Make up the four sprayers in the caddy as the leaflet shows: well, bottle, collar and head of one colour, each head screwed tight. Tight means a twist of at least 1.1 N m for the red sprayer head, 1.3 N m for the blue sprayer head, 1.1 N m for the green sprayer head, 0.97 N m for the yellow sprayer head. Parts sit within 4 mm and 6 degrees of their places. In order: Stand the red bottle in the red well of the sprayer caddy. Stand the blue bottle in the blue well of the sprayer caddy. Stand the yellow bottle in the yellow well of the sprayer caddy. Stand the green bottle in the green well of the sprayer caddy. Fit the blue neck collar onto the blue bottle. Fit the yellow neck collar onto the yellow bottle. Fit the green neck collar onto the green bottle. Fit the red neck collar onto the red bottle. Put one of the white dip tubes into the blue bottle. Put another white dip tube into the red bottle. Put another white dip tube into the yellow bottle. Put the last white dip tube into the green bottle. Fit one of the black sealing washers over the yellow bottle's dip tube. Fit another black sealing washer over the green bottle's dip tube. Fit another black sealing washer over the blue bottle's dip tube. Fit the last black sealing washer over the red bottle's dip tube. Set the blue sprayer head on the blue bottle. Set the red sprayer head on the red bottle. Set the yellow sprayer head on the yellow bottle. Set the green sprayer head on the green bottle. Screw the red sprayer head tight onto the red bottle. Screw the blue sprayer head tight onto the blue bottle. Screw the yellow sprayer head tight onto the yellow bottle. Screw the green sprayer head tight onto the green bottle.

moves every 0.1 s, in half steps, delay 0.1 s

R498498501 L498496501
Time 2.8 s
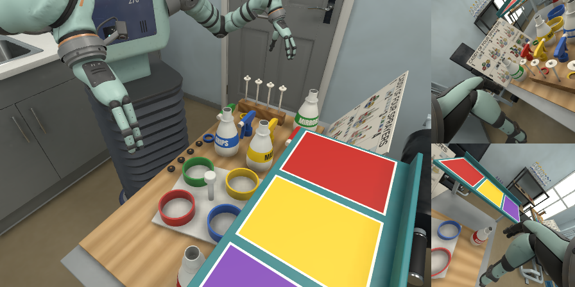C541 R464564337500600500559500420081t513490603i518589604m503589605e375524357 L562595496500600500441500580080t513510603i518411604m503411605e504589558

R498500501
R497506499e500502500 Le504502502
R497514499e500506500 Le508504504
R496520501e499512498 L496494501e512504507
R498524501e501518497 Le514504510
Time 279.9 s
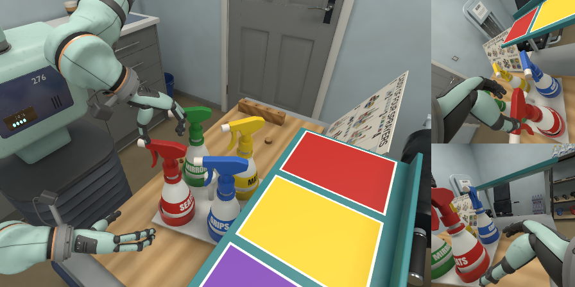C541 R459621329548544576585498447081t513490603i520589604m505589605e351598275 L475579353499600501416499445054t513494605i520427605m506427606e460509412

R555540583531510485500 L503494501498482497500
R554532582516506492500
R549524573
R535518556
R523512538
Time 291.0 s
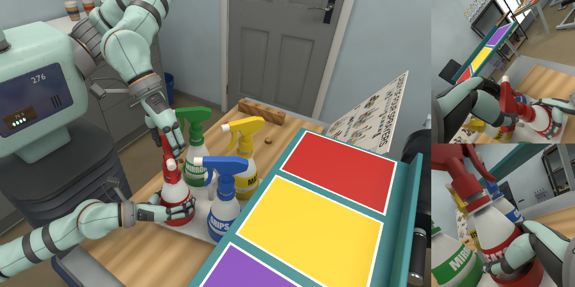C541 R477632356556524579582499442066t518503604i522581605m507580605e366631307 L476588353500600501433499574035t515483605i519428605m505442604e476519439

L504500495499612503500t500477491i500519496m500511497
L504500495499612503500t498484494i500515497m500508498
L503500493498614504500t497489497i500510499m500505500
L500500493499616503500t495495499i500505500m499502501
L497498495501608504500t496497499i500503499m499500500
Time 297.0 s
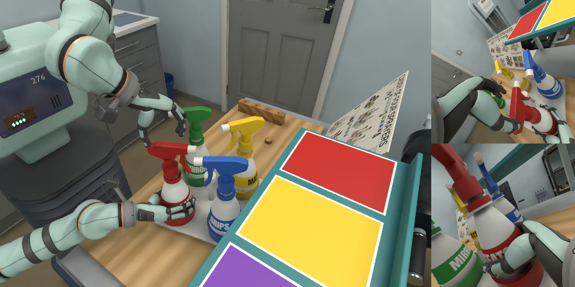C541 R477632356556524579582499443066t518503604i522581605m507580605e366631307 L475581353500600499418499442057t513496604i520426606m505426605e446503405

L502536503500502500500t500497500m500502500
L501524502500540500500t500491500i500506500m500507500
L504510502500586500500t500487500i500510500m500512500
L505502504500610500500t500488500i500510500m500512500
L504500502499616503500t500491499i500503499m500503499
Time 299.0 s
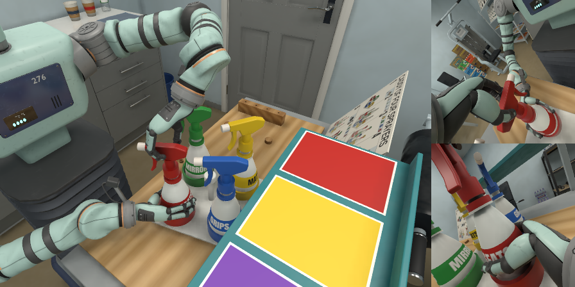C541 R477632356556524579582499442066t518503604i522581605m507580605e366632307 L476589352500600500578500563024t515477604i520438606m505443604e489549436

L500492500501466502500t499500500m500501500
L501478502501416502500t500499500i500499500
L502462503500392500500t501500500i500498500m500500499e477424559
L501452504500386500500t500504500i500496500m500496500e466408542
L498462504498384501500t499511500i500492499m500490500e459410522
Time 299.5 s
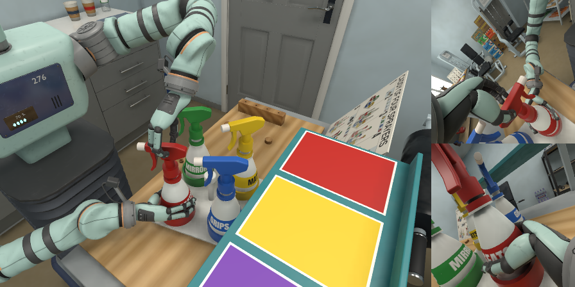C541 R477632356556524579582499443066t518502604i522581605m507580605e366632307 L477585352501600501537499593025t515478604i520437606m505443604e486540445

L497484502498384501500t498516500i500487500m500485501
L497496502500384500500t498514500i500490500m500486501
L498496501500384500500t499510500i500495500
L498496501502384499500t499505500
L498496501502382499500
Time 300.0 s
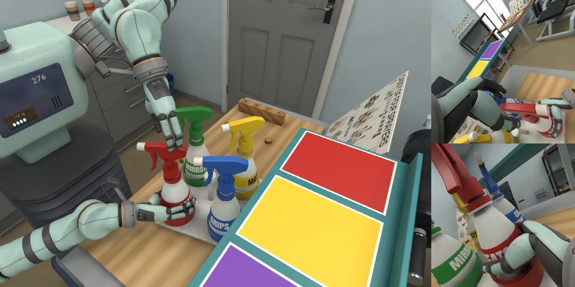C541 R477632356556524579582499443066t518503604i522581605m507580605e366632307 L476580353498600500434499575055t513494604i520425606m505427605e475517442

L498496501502382496500e411432388
L498498501503382498500
L498496501503382498500
L497496499503384498500
L497508499503418498500
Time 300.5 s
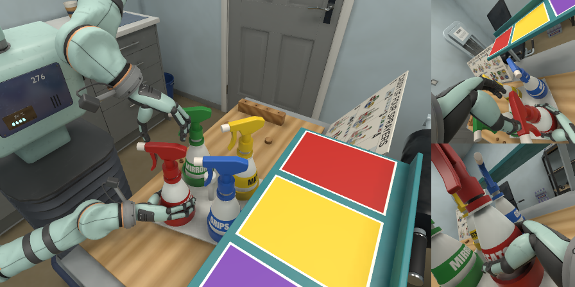C541 R477632356556524579582499443066t518503604i522581605m507580605e366631307 L476580353499600499404498473058t513496604i520425605m505425605e453502414

L497526499502466499500
L501536502
L502536503500502500500t500498500i500501500m500501500
L502534503500534500500
L502530503500580500500t500488500i499505500m500505499
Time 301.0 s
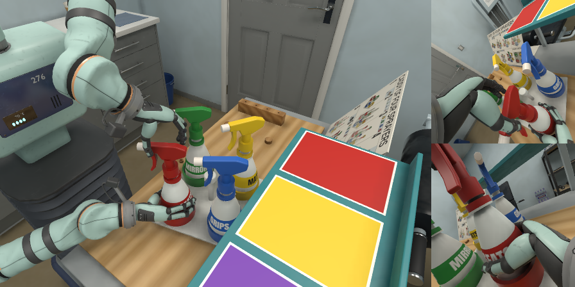C541 R477632356556524579582499443066t518503604i522581605m507580605e366631307 L475588353500600500419499441058t513496604i520425605m505425605e447506403

L502518503500600500500t500497500i500503500m500503500
L502506503500596500500t500491500i500505500m500504500
L503502501498590501500t500484498i500509500m500507499
L504502499498590501500t499483498i500510500m500507499
L504502499500590500500t498487499
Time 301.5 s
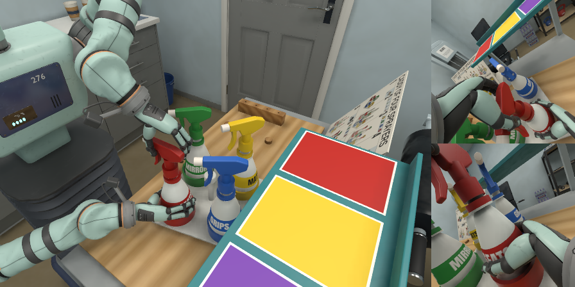C541 R477632356556524579582499443066t518503604i522581605m507580605e366631307 L476592353500600500402500519049t516490605i518427605m505431605e463508420

L504500499500588500500t496493499i502508500m500501500
L502500499498564501500t494496500i503507501m500498501
L500500500498530501500t492498500i504505500m500496501
L499500498500512500500t490499500
Lt489500500i505505500
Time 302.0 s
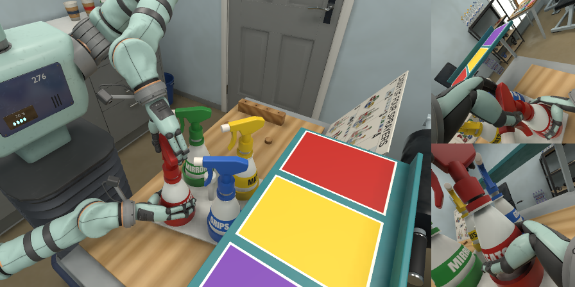C541 R477632355558524578580499441066t519503604i522582605m507580605e365633309 L477592353500600500429500571046t524489604i515426605m505434605e474517436

L499500498500510500500t489500500m501498500
L499500498500534500500t489500501i505503501
L499500498501564502500
L499500498498560501500t489500500
hold
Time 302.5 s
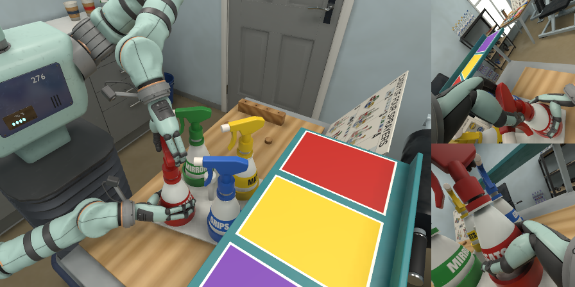C541 R477633355559524577580499440066t521503604i522582605m506581605e365633310 L477592353500600501445499584050t524491605i515426605m505431605e477521440

L498500501500514500500t489494500i505506501m500501500
Lt489491499i504507500m500503499
Lt489493500m500502500
L497500499498510501500t489496500i505505500m501500500
L497500499498526501500t489499500
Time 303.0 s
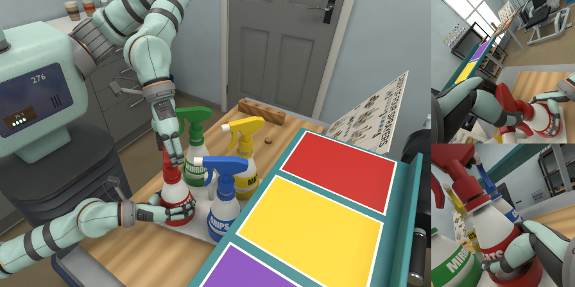C541 R477633355559524577580499440066t521504604i521582605m506581605e365633310 L477592353500600500454500589046t524489604i515427605m505433605e478522442

L497500499500546500500m501498500
L500500500500542500500t489500500i504504500
L500500500498524501500
Lt486500501i505503501
hold
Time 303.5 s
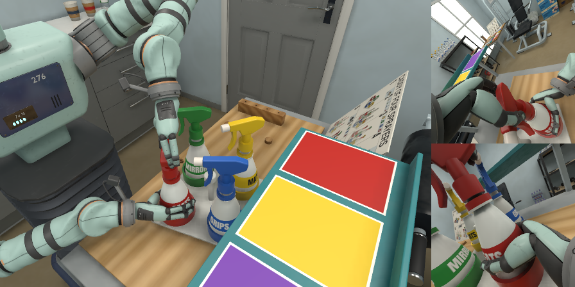C541 R477633356559524577579499439064t522504604i520581605m505579605e365634310 L477592353501600500472501596048t527490604i515427605m505431605e480525445

Rt492532497i499483502m500486499 Lt487500501i503503501m500499500
R500504500t491525498i499486502m500489499 L497500502501488502500i503503500m500498500
R500496500t496519500i499489502m500492500 L496498505501454502500t487501500i503502500m500497500
R497496499t497509501i499495501m500496500 L495494503501434502500t488503500i503500500m501496500
Rt502500500i499500500m500501500 L495490503500428500500t493499500i504501500m501501500
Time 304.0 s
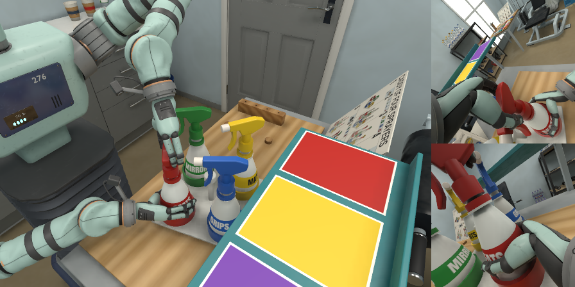C541 R478632356558525578580500441065t520503604i521582605m505579605e365633309 L477592353499600500449500586051t518492604i517428605m505429605e478522443

R490496492t502500500i500501500 L491486501499422498500t496494500i503506500m500508500
R484492484t502500500i500501500m500502500 L491484497499416498500t499489500i502512500m500511500e442444421
R486492486t501500500i500501500m500502500 L493486497502440499500t500496500i500502500m500501500
Rt500498500i500503500m500503500 L496492498502476499500t500493499i500502500m500500499
R496496498t495490500i500504501m500507500 L497498499500526500500t500487498i499505500m500504499
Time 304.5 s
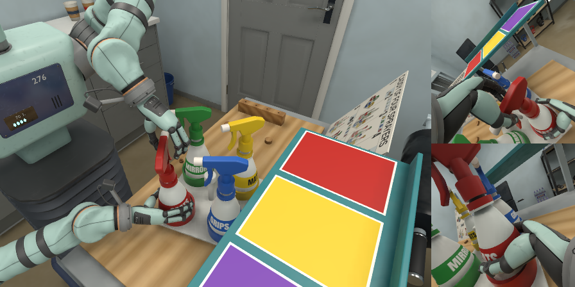C541 R475632353556524580582500443072t523499604i520584604m506584605e364631305 L476589353499600500408500538038t513486605i520435605m505435605e467510428

Rt492487498m500508500 L499500503500576500500
Rt492491498i500502500 L502498506500602500500t500502501i500500501m500499501
Rt495498499m500501500 L503498505500608500500t500505501i501501500m500501501
L502498503498606501500t500502501i500502500
L502498499497606499500t500493499i500506499m500505499
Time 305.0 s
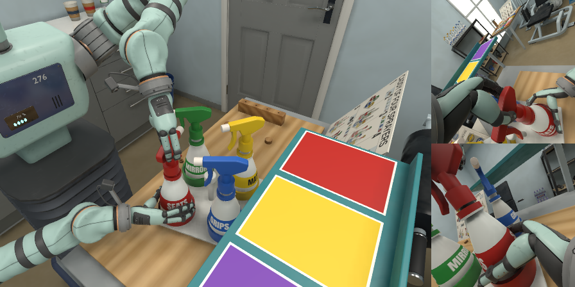C541 R475632353556524579582500443081t514488603i521589604m506591606e364630304 L476589353500600502461498592031t513481604i520438606m505437605e477521442

Rt499501501 L501498497497604499500m500503499
Rt500500501 L501496497498606501500t500495499
Rt499500500 L501496497499608503500m500501500
Ri500499500m500499499 L498498497498608504500t499504500i500499500
Rt499505501i499491501m500493500 L497498495497590502500t499502500i500500501
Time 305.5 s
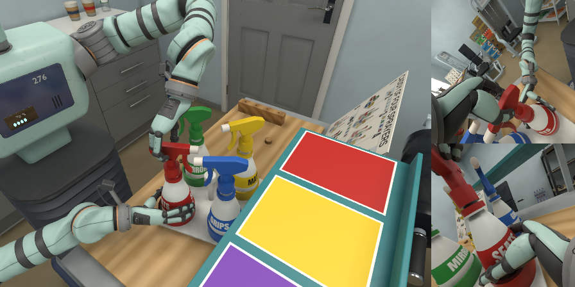C541 R475632353556524579582500443081t513490603i521589604m506590606e364630304 L477589353500600501556499583020t514475603i520442605m505441604e487541444

Rt500510501i500487501m500488500 L495498496498560501500m500499500e508544451
Rt500509501i500493500m500488500 L494498502500504500500t500502501i500499500m500498501
Rt500506500i500501500m500495500 L494498506500436500500t500509501i500493500m500492501
Rt500506501i499499500m500501500 L496496508500428500500t500515501i500487500m500487501
Rt500510502i499495501m500498500 L496494505498466501500t500516500i500486500m500487500
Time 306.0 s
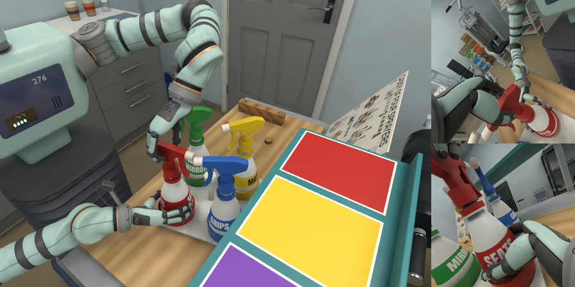C541 R475632353556524580582500443074t513496604i520582605m505582605e364631304 L476589353500600500561500579031t513481604i520438606m505437605e489547441

Rt500513502i500492501m500493500 L498498501498492501500
Rm500492500
Rt501514501i500492501m500492500 Lm500499500
hold
hold
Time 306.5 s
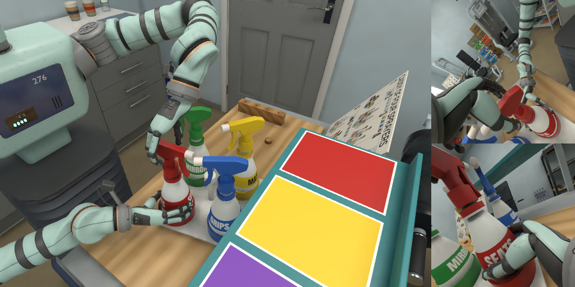C541 R475632353556524580582500443072t512497605i520580605m506583605e364631304 L476589353499600500554501584056t513495604i520427606m505426605e488546444

hold
hold
hold
hold
R497498499 L494496499
hold
